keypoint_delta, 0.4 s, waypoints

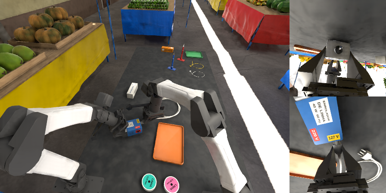R -1 616 466, -9 100 0, -30 -2 95, 22. L -121 619 413, 63 74 23, -32 -3 95, 65. Camera 651, 0 68 73, 100 0 0

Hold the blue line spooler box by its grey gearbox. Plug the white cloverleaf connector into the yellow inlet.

R499500499497500509503500490 L500500500504500491497500510
